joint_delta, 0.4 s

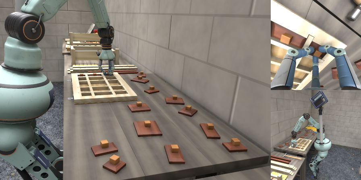R joints -36 36 108 -15 29 49, 374 282 34, 4 -1 -100, 100 0 5, 18, tips 0 -14 144, 16 8 144, -17 8 144. Torso joints 270. Base. Camera 129 -1072 388, 29 90 -32, 96 -29 4

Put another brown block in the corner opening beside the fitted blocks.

R500497501502500499510t500495501i506504501m494504501 B500500500
